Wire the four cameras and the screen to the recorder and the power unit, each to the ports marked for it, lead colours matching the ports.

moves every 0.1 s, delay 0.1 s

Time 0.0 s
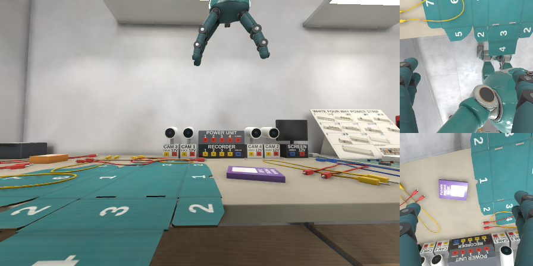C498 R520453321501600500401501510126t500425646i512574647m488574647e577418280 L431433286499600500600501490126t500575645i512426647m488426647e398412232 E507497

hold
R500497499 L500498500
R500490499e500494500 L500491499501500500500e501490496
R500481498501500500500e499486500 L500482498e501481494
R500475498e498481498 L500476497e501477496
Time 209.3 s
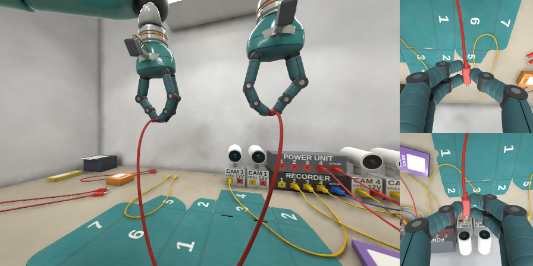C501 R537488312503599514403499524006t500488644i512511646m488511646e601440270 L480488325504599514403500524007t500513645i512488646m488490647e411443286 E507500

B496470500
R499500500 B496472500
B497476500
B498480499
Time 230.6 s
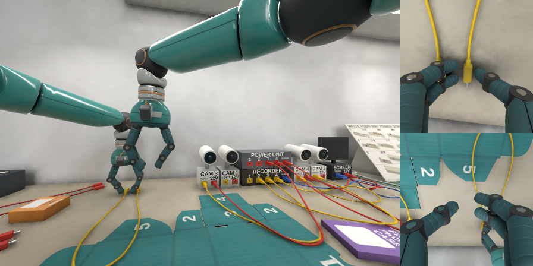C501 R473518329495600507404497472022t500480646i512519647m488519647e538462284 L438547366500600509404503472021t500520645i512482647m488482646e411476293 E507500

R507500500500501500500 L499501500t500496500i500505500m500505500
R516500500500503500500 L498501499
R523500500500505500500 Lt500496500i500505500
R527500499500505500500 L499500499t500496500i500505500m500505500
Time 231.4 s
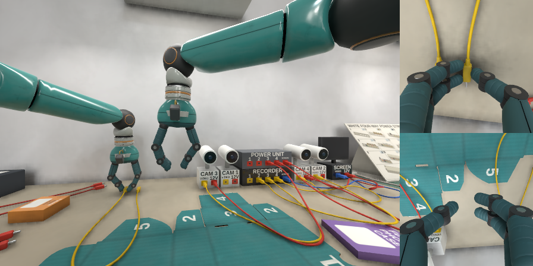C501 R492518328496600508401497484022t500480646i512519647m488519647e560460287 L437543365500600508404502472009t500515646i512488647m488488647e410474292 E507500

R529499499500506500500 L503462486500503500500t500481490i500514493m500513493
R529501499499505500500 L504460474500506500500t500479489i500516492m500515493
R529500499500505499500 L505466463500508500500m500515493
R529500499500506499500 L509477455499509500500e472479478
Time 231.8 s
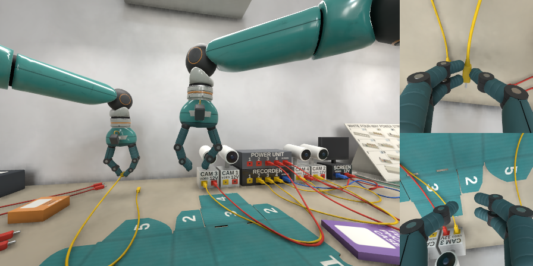C501 R505518328497600508400497493022t500480646i512519647m488519647e572460286 L439527355501600509402502479006t500512645i512489646m488489646e400465286 E507500

R528500499499506500500 L519486455499511500500e481485484
R529500499499505500500 L530491460499511500500e492492492
R529500500500505500500 L541495472499510500500e508496505
R529500500500506500500 L550496484499510499500e521499515
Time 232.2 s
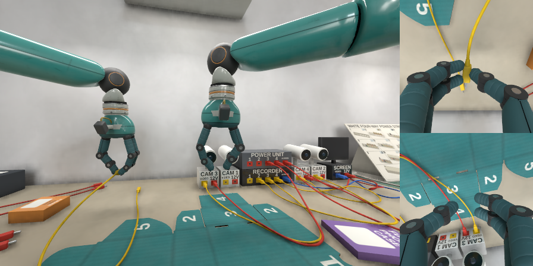C501 R518518328497600508400497501022t500480646i512519647m488519647e583459284 L452522338502600509400502495006t500512645i512489646m488489646e397460282 E507500

R529502499499506500500 L555499491499509500500e530501520
R529499500500505500500 L555498496500507500500e535501521
R529499499500505500500 L554498499500507499500e539501520
R529501499500505500500 L555500500499507499500e543503519
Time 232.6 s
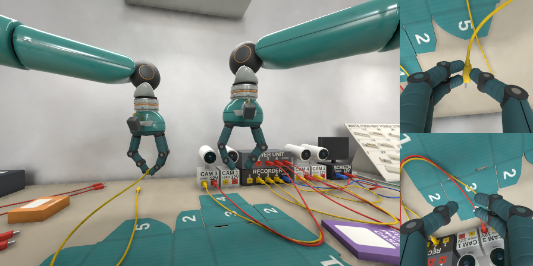C501 R531518328498600508401497510022t500480646i512519647m488519647e593459281 L476522336503600508400502507006t500512645i512489646m488489646e411461291 E507500

R529499500500505500500 L555498503500506499500e546502517
R529501499500506500500 L554501503500506500500e547503514
R529500499500506499500 L555501504500506500500e550503511
R529499500500505500500 L554499505500506500500
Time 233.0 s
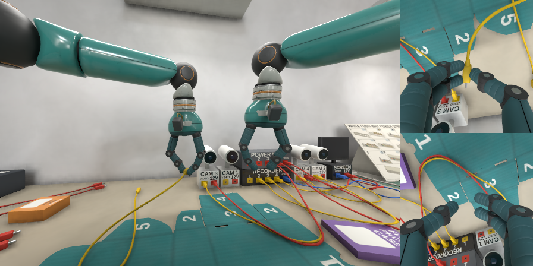C501 R544518328499600509402497518022t500480646i512519647m488519647e602459276 L501521338504600507401502517006t500512645i512489646m488489646e433462298 E507500

R529501499499505500500 L554500506500506499500
R528500499500505500500 L552500507500505499500
R523500499500505500500 L543500506501504500500
R517500500e508496493 L532500504501503500500
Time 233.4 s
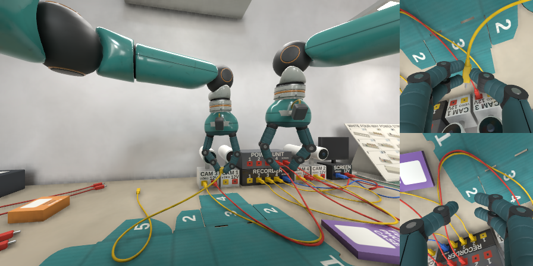C501 R556518328499600508403497526022t500480646i512519647m488519647e610459271 L523521341504600506403502525006t500512645i512489646m488489646e456464299 E507500

R508500500500501500500 L517500502
R502499500
L499500501
hold
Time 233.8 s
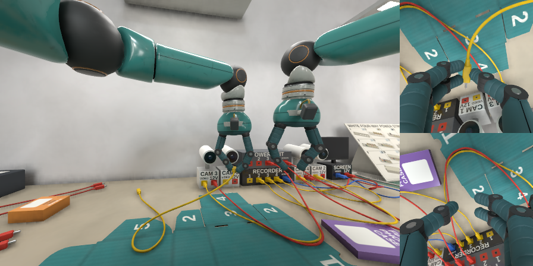C501 R558518328499600508404497527022t500480646i512519647m488519647e611458270 L527521341504600507403502526006t500512645i512489646m488489646e461465298 E507500

hold
hold
B500501503
B502503513
B504507527
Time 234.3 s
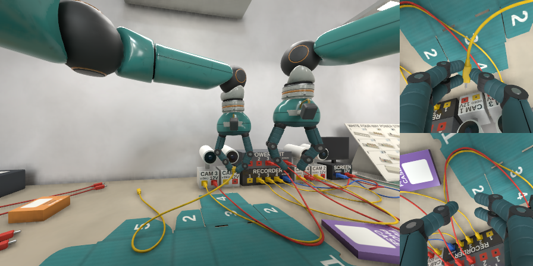C501 R558518328499600508404497527022t500480646i512519647m488519647e611458270 L527521341504600507403502526006t500512645i512489646m488489646e461465298 E507500

B505511541
B506515553
B507517561
B508519567
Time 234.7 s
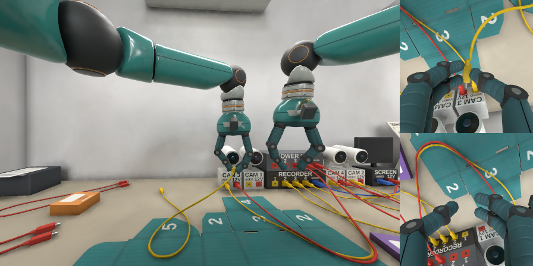C501 R558518328499600508404497527022t500480646i512519647m488519647e608458273 L527521341504600507403502526006t500512645i512489646m488489646e457465297 E507500

B509519571
L500500500 B509519572
B508519570
B507518565
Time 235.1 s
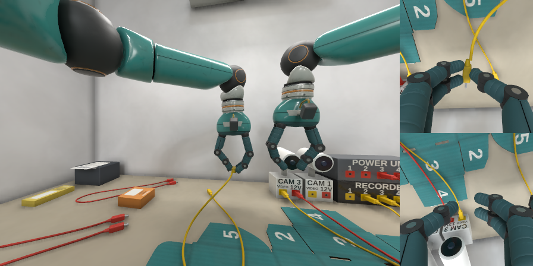C501 R558518328499600508404497527022t500480646i512519647m488519647e608458273 L527521341504600507403503526006t500512645i512489646m488489646e457465297 E507500

B506516556
R501500499 B506513546
B504509533
R502501500500501500500 B503505520
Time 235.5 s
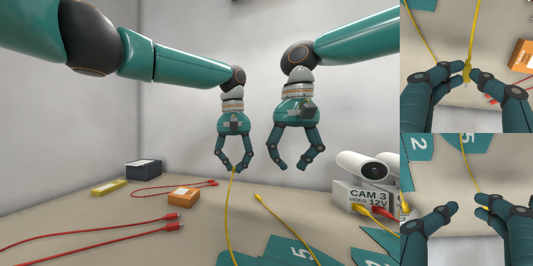C501 R558518328499600508404497527022t500480646i512519647m488519647e610458271 L527521341505600507403503526006t500512645i512489646m488489646e460465298 E507500

B501501507
hold
hold
hold
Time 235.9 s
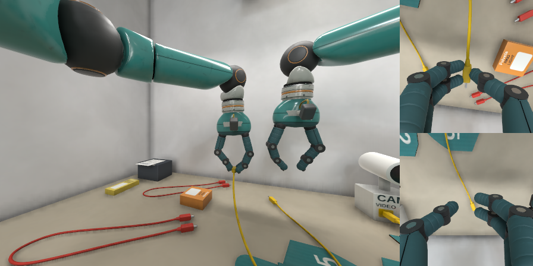C501 R558518328500600508404497528022t500480646i512519647m488519647e611458270 L527521341504600507403503526006t500512645i512489646m488489646e461465298 E507500

hold
hold
hold
R501500511500496500500
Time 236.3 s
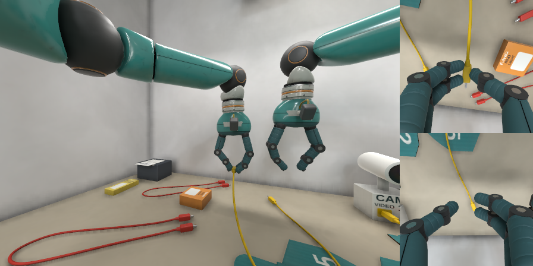C501 R558518328499600508404497528022t500480646i512519647m488519647e611458270 L527521341504600507403502526006t500512645i512489646m488489646e461465298 E507500

R502500525500491500500
R502500536500486500500
R502499541500484500500
R503499537501486500500
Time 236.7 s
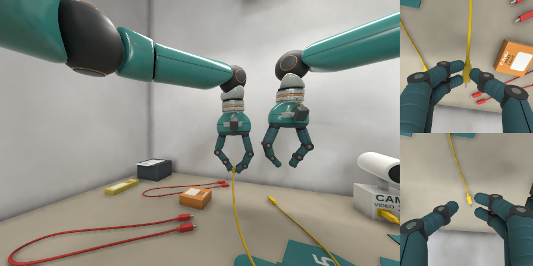C501 R558518340498600507401497512022t500480646i512519647m488519647e602461276 L527521341504600507403502526006t500512645i512489646m488489646e461465298 E507500

R502499527501490499500
R501500514501494499500
R500500505
hold
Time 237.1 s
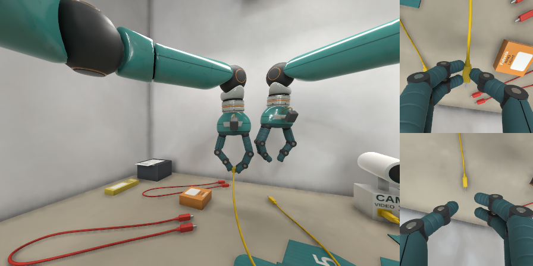C501 R559518350497600507400498499022t500480646i512519647m488519647e597463280 L527521341504600507403502526006t500512645i512489646m488489646e461465298 E507500

hold
hold
R500513500
R500529500e502511500
R500543500e502517501
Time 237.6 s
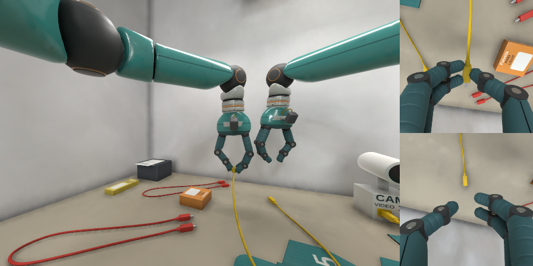C501 R559522350497600508400498499021t500480646i512519647m488519647e597465280 L527521341504600507403503526006t500512645i512489646m488489646e461465298 E507500

R501547501e501522502
R501546501e500523502
R500537501e499519501
R500528500e499514501
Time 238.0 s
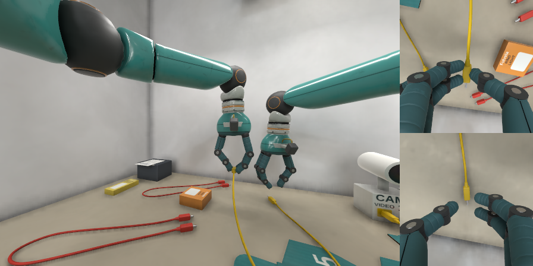C501 R559541350497600508400498499021t500480646i512519647m488519647e597474281 L527521341504600507403502526006t500512645i512489646m488489646e461465298 E507500

R500519500
R500512500
R500506501
hold
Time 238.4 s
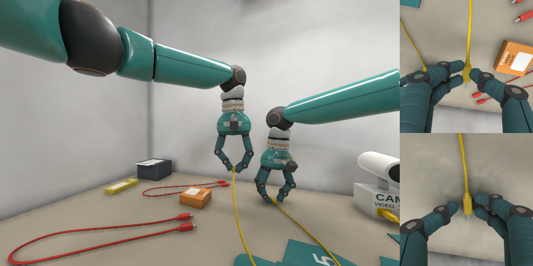C501 R559549350497600508400498499021t500480646i512519647m488519647e596477281 L527521341504600507403502526006t500512645i512489646m488489646e461464298 E507500

hold
hold
R499501499t500505500i500495500m500495500
hold
R499501500t500505500i500495500m500495500
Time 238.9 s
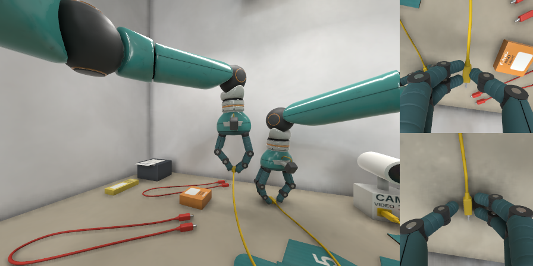C501 R559549350498600508400498499020t500481645i512518647m488518647e596477281 L527521341504600507403502526006t500512645i512489646m488489646e461464298 E507500

Rt500505500i500495500m500495500 L499499500
R500496500t500505500i500495500m500495500 L493495498
R500491499t500505500i500495500m500495500 L486490496501500500500
R499482498t500504498i500497498m500497498 L479485494
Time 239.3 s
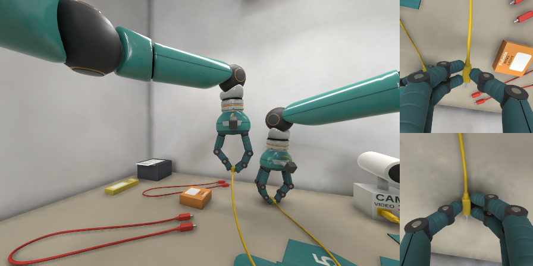C501 R559549350497600508400498499009t500486646i512513647m488513647e596477281 L526520341504600507403502526006t500512645i512489646m488489646e459464298 E507500

R497475496500501500500t500512494i500491496m500491496 L475483493
R495466491501502500500t500519490i500485493m500486493 L474482492501499500500
R491460485501503500500t500520489i500484493m500484493 L474482492
R489458480500504500500t500520490i500483493e509474492 L474481492501500501500e472486497
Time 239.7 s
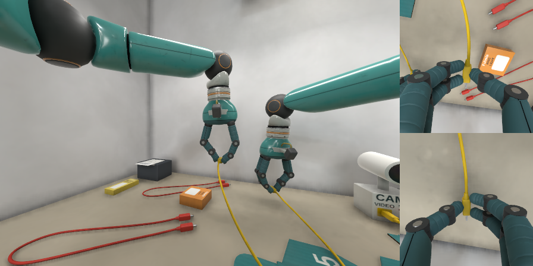C501 R558538348498600509400498500007t500488645i512512647m488512646e599472280 L516513338504600509403502525006t500512645i512489646m488489646e447460299 E507500

R487460477500504500500m500484493e507474492 L473482492e473486495
R485462476501505499500e506476492 L473482492500500500500
R485464475501505499500e505478493 L474483492501499500500
R485465473500505500500 L474483492
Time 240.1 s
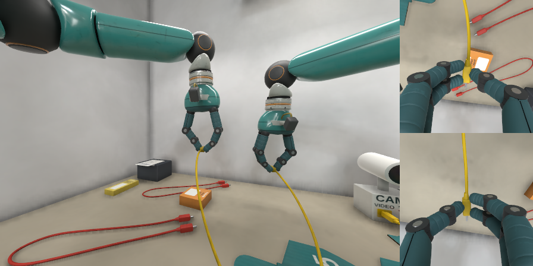C501 R552520338499599511400498507006t500489645i512512647m488512646e602461276 L504505334504599510403502525006t500512645i512489646m488489646e434455297 E507500

R484464473500505500500 L475481492
R483465473501505499500 L474481493501500500500
R483467472501506499500 L473483492
R483467471500506499500 L474482492501500501500e477488488
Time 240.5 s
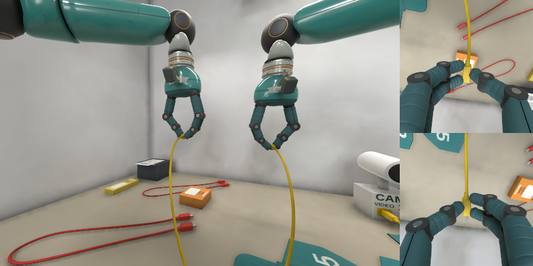C501 R544502325501599513401499516006t500489645i512512647m488512646e603449273 L491496330504599512403501524006t500512645i512489646m488489646e420450292 E507500

R483468472500505499500 L475483493
R486473477500504500500 L479486494
R490482483500503500500 L485490495500500500500
R495490491500502500500 L492494498
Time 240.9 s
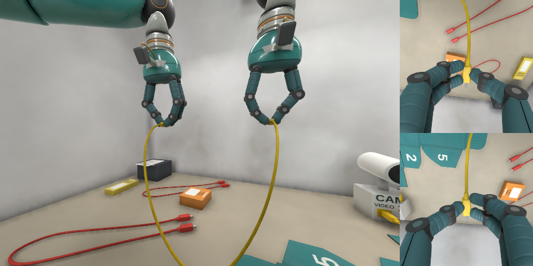C501 R538490314503599514403500523006t500489645i512512647m488512646e602443271 L481490326503599513403500524006t500512645i512489646m488489646e412447288 E507500

R498497497
hold
hold
hold
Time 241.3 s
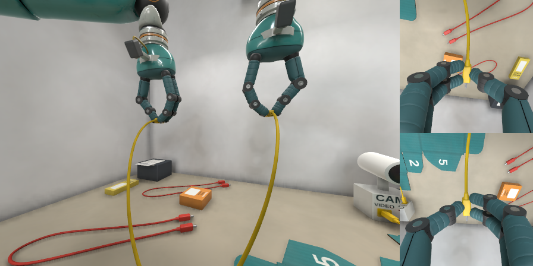C501 R537488312503599514403500524006t500489645i512512647m488512646e601442271 L480488326503599513403500524006t500512645i512489646m488489646e411446287 E507500

hold
hold
hold
hold
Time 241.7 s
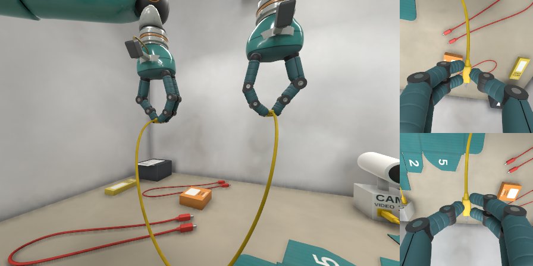C501 R537488312503599514403500524006t500489645i512512647m488512646e601442271 L480488326503599513403500524006t500512645i512489646m488489646e411446287 E507500

hold
hold
B497498500
B487493498
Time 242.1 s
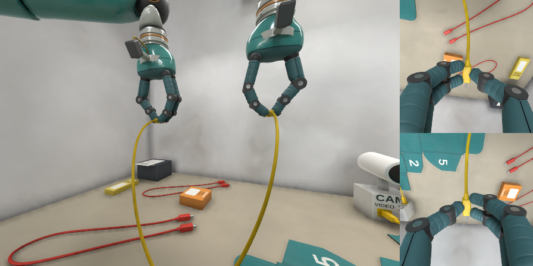C501 R537488312503599514403500524006t500489645i512512647m488512646e601442270 L480489326503599513403500524006t500512645i512489646m488489646e412446287 E507500

B473485497
L502497495 B462479496
B457477496
B460479496
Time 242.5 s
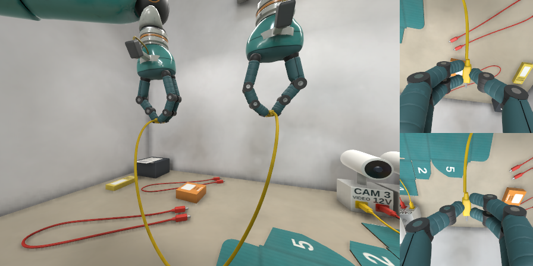C501 R537488312503599513403500524006t500489645i512512647m488512646e601442270 L480489326504599513403500524006t500512645i512489646m488489646e412446287 E507500

B471484497
B486492498
B496496499
B496492499
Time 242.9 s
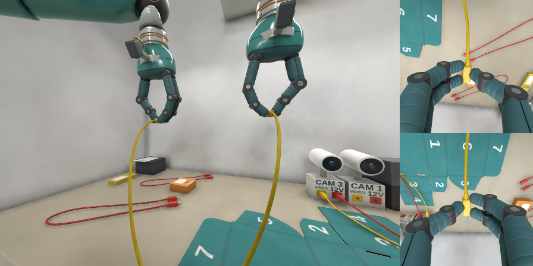C500 R537488312503599514403499524006t500489645i512512647m488512646e601442272 L480488326503599514403500524006t500512645i512489646m488489646e411447288 E507500

B491483497
B487475496
B484471495
B482470495
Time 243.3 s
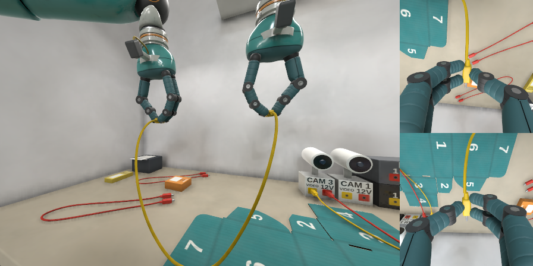C501 R537488312503599514403500524006t500489645i512512647m488512646e603442270 L480488326504599514403500524006t500512645i512489646m488489646e413446287 E507500

B484473495
B487478496
B491485497
B496493499
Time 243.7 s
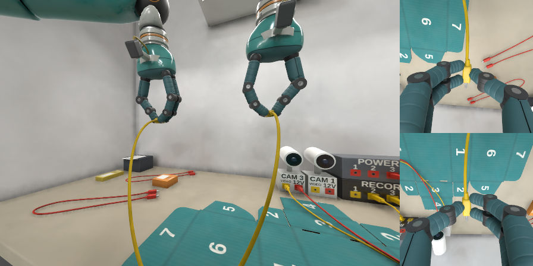C501 R537488312503599514403499524006t500489645i512512647m488512646e601442270 L480488326503599514403500524006t500512645i512489646m488489646e412447287 E507500

Rt500518491i500483492 B499497499
B500495499
B499490499
B498484498
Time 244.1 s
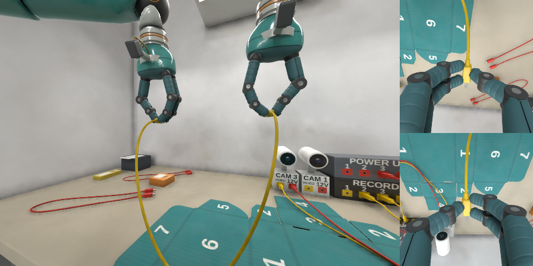C501 R537488312503599514403500524006t500488645i512512646m488512646e602442270 L480489326504599513403500524006t500512645i512489646m488489646e412446287 E507500

B497479497
B496475496
B496472496
B496469495
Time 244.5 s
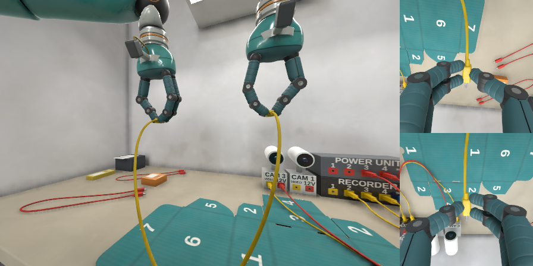C501 R537488312503599514403500524006t500488645i512512646m488512646e601442271 L480488326504599513403500524006t500512645i512489646m488489646e412446287 E507500

B495466495
B495465495
B495464495
B495464494
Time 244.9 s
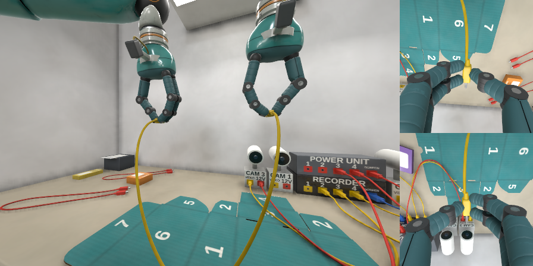C501 R537488312503599514403500524006t500488645i512512646m488512646e603442270 L480488326503599513403500524006t500512645i512489646m488489646e414446287 E507500

B495465495
B495466495
B495467495
B495470495
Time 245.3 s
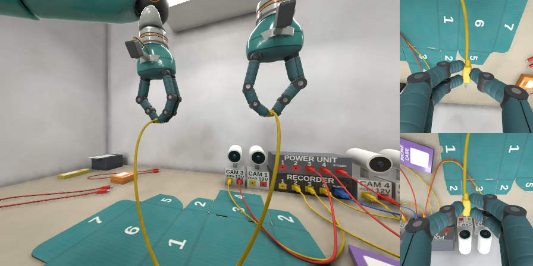C501 R537488312503599514403500524006t500488645i512512646m488512646e603442270 L480488326503599513403500524006t500512645i512489646m488489646e414446287 E507500

B496474496
B497477497
B498481498
Lt500481491i500517492m500515494 B498486498
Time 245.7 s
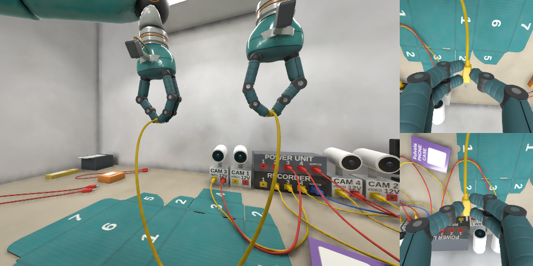C501 R537488312503599514403499524006t500488645i512512646m488512646e602442271 L480488326503599513403500524006t500512645i512489646m488489646e412446287 E507500

B498491498
B499496499
B501496500
B504490499
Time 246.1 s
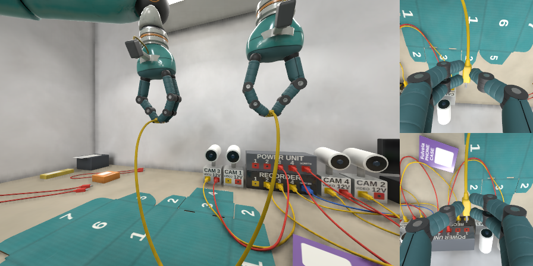C501 R537488312503599514403499524006t500488645i512512646m488512646e601442271 L480488326503599513403500524006t500513645i512489646m488489646e411446288 E507500

B507481497
B509475497
B509473497
B508475497
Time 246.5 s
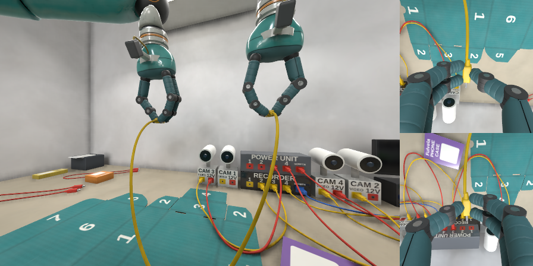C501 R537488312503599514403500524006t500488645i512512646m488512646e601442271 L480488326504599513403500524006t500513645i512489646m488489646e412446287 E507500

B507481497
B504490499
B503495499
B508492499
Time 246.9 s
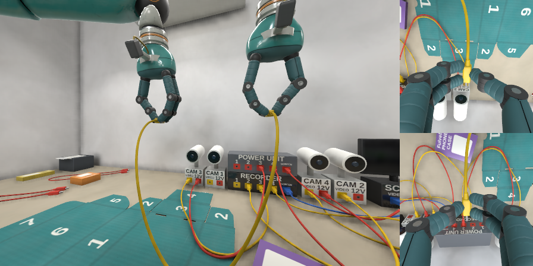C501 R537488312503599514403499524006t500488645i512512646m488512646e601442271 L480488326503599513403500524006t500513645i512489646m488489646e411446287 E507500

B515484498
B520478497
B522476496
B519480497
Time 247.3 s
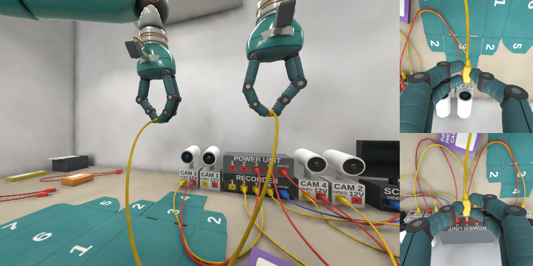C501 R537488312503599514403500524006t500488645i512512646m488512646e602442272 L480489326503599513403500524006t500513645i512489646m488489646e413447289 E507500

B511488499
hold
hold
hold
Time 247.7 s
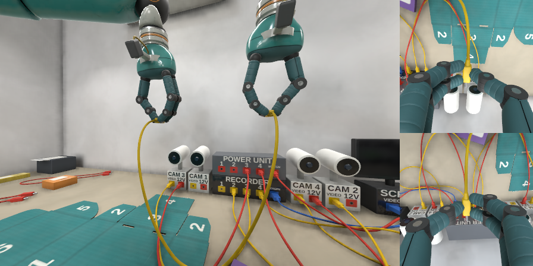C501 R537488312503599514403499524006t500488645i512512646m488512646e601442271 L480488326503599513403500524006t500513645i512489646m488489646e411446287 E507500

hold
hold
hold
hold
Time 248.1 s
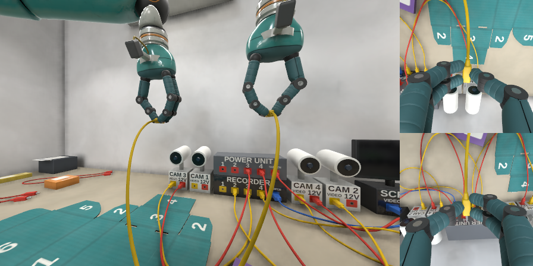C501 R537488312503599514403500524006t500488645i512512646m488512646e601442271 L480489326503599513403500524006t500513645i512489646m488489646e411446287 E507500

hold
hold
hold
hold
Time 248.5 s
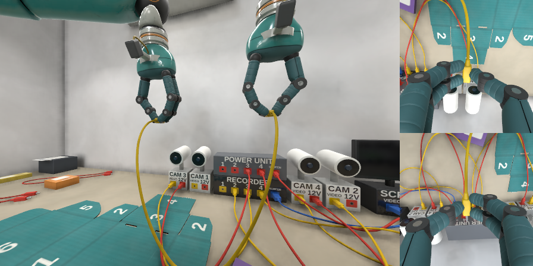C501 R537488312503599514403500524006t500488645i512512646m488512646e601442271 L480488326503599513403500524006t500513645i512489646m488489646e411446287 E507500

R498510505 L504512507
R496521511 L508525514501500500500
R495531517 L512536521502500500500
R494535519500499500500 L514542526502499499500
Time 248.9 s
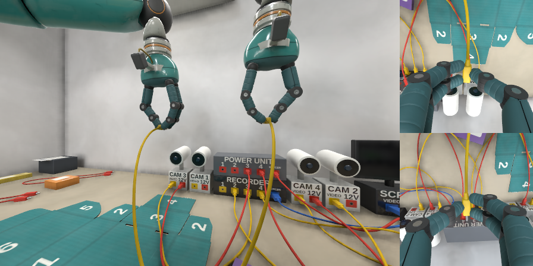C501 R536494315503599513403500524006t500488645i512512646m488512646e599446274 L482496330503599514403500524006t500513645i512489646m488489646e415451291 E507500

R494537520 L515545527502499499500
R493538520501499500500 L515546526502500499500e517521511
R493538520e489517511 L514546526502500499500
R493538520 L514545526503500499500
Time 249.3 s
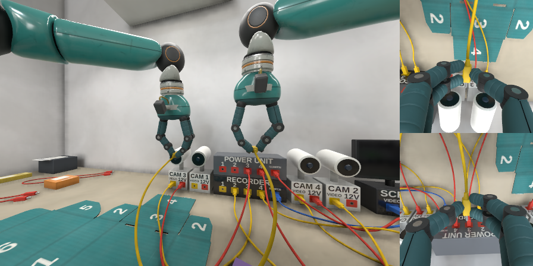C501 R533509323503599514403500523006t500488645i512512646m488512646e596453278 L488513341504599516403500524006t500513645i512489646m488489646e420459295 E507500

R494537520 L513546525
R494536519 L512546524502500500500
R494532517501499500500 L510540521
R496525513 L507530515
